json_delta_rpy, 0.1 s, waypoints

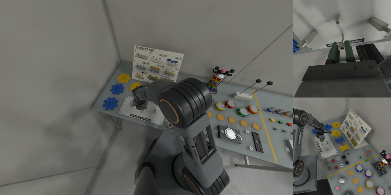R 232 406 951, -1 -1 -100, 28 -96 0, 19. Base. Camera -3 204 1600, 43 28 -86, 55 -84 0

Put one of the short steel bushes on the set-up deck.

{"arm": {"position": {"x": -0.2, "y": 0.0, "z": -2.0}, "rotation": {"roll": 0.1, "pitch": 0.2, "yaw": 0.4}, "grip": 0.09}}
